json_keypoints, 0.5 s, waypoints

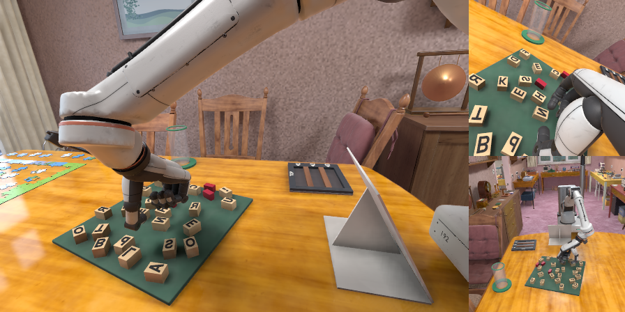R 775 -31 68, 18 -1 -98, -10 -100 -1, 23, tips 23 36 155, 24 97 156, 9 62 106, -14 57 94, -30 56 85. Base. Camera 471 361 376, 23 -91 -35, -97 -23 -4
{"arm": {"points": [752.6, -29.1, 186.4, 776.6, -9.3, 68.6, 772.4, -51.8, 68.3], "thumb": [23.5, 35.5, 154.6], "index": [23.7, 97.2, 156.2], "middle": [8.7, 61.8, 105.6], "ring": [-13.7, 57.1, 93.7], "little": [-30.3, 55.5, 84.5]}, "base": [0.0, 0.0, 0.000]}

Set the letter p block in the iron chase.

{"arm": {"points": [795.5, 20.6, 156.0, 818.7, 40.6, 38.1, 813.5, -1.7, 37.6], "thumb": [23.5, 35.7, 154.6], "index": [23.9, 97.8, 155.9], "middle": [8.6, 62.0, 106.3], "ring": [-13.7, 57.2, 93.6], "little": [-30.1, 55.3, 84.5]}, "base": [-0.2, 0.0, 0.000]}
